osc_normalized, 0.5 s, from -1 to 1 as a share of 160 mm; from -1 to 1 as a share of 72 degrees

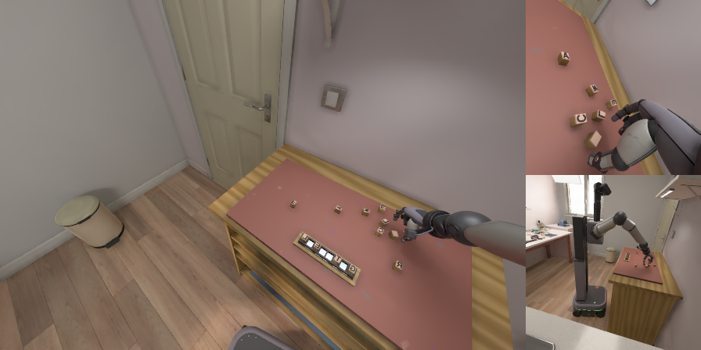R 554 -244 922, 0 0 -100, 97 24 0, 39, tips 13 3 104, 13 74 105, 5 36 62, -8 34 55. Base. Head 23 45. Camera 126 30 1438, 65 28 -71, 40 -92 0

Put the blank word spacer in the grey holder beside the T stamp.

[0.004, 0.000, -0.160, 0.000, 0.000, 0.000, 0.73, 0.000, 0.103, 0.001, 0.000, -0.100, 0.001, 0.000, 0.000, 0.000, 0.000, 0.000, 0.000, 0.000, 0.000, 0.000, 0.000, 0.000]
